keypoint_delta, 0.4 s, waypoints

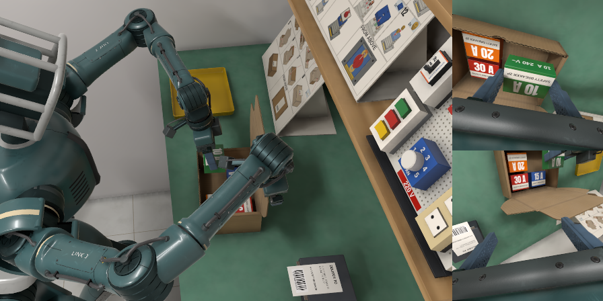R 94 826 723, 6 85 52, -22 -50 84, 110. L -35 1003 951, 21 98 2, -9 0 100, 75. Base. Camera 1946, 0 72 69, 100 0 0

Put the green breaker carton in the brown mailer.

R515498551503499508490494502 L503578489500500494499499503 B500500500
